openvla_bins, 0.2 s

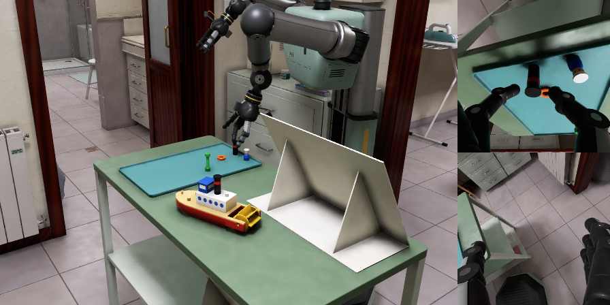R -111 -466 2096, -64 77 5, -14 -18 97, 126, tips 0 -75 145, 23 74 147, 0 74 147, -23 74 147. L 29 -46 1700, -36 90 26, 27 36 -89, 37, tips 0 29 145, 23 -103 129, 0 -26 147, -23 -102 129. Base. Camera 654, 1 -93 -37

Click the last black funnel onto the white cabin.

128 128 128 128 128 128 255 128 128 128 128 128 128 128 128 128 128 128 128 128 134 131 127 128 128 33 128 123 128 128 128 128 128 134 128 128 128 128 128 128 128
